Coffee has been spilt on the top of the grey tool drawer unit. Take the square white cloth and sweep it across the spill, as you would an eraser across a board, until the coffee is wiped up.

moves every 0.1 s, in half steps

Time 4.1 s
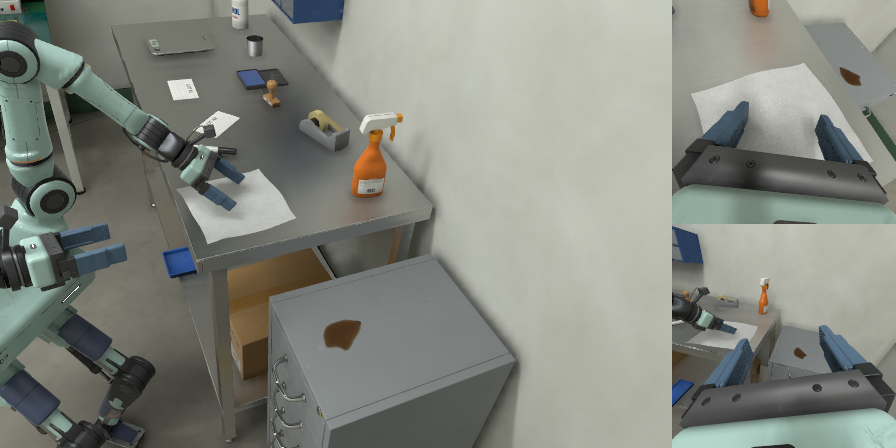C541 R424668421583507555554468422094e306635390 L461713515579561495494500400094e361627500

hold
hold
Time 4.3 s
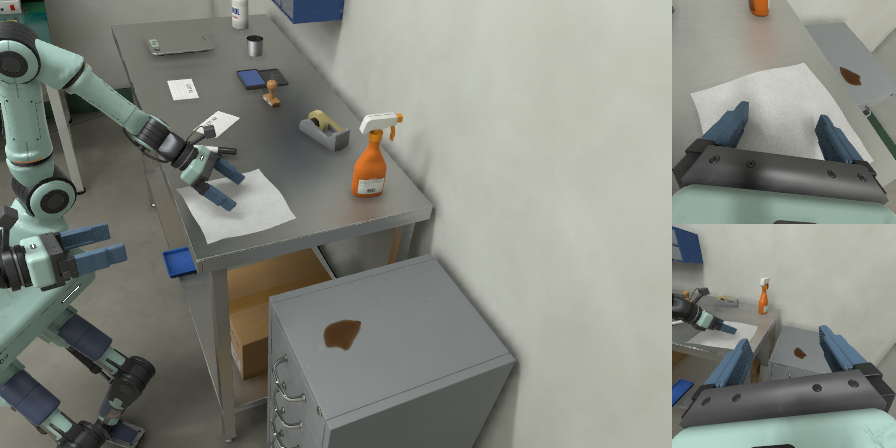C541 R424668421583507555554468422094e306635390 L461713515579561495494500400094e361627500

hold
L500502500
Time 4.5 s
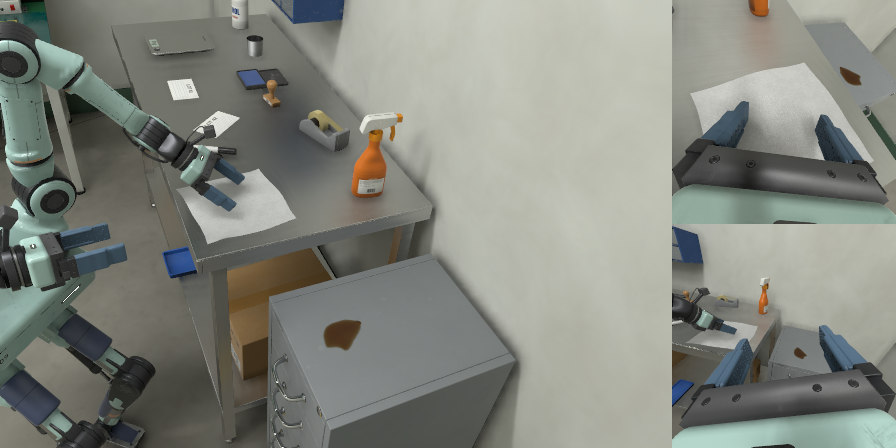C541 R424668421583507555554468422094e306635390 L461713515579561495494500400094e361627500

L500502500502500502500
L500504500
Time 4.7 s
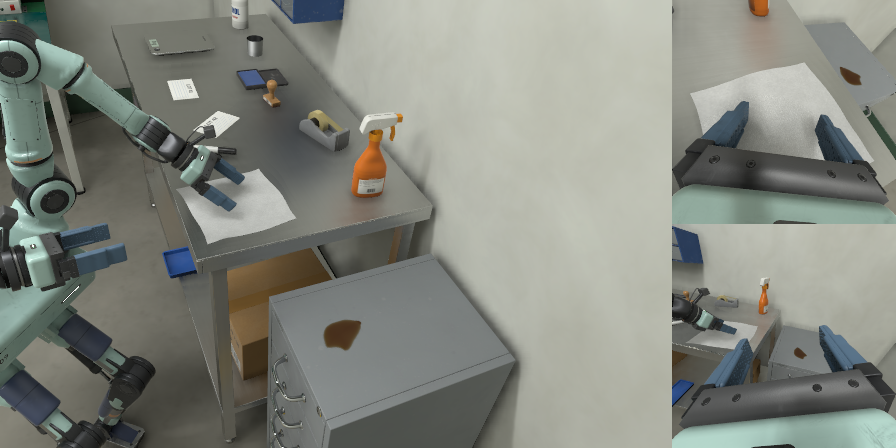C541 R424668421583507555554468422094e306635390 L460714515579561495494500400094e362627500

L500504500
L500504500
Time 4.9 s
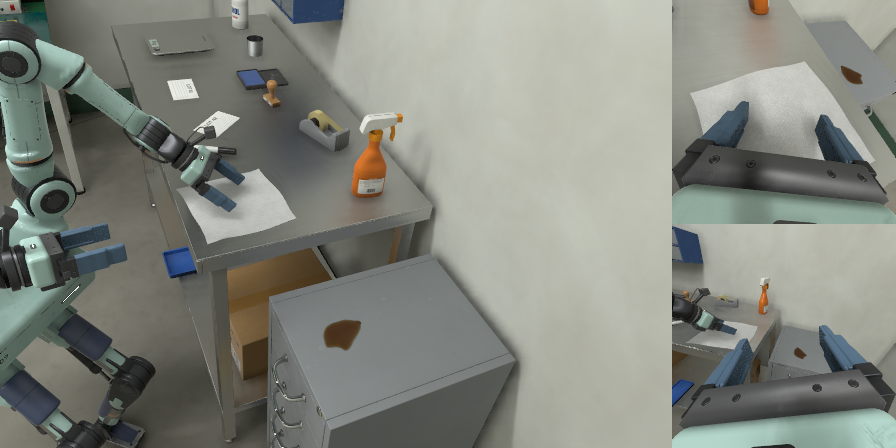C541 R424668421583507555554468422094e306635390 L461714515579562495493501400094e362627500

hold
hold
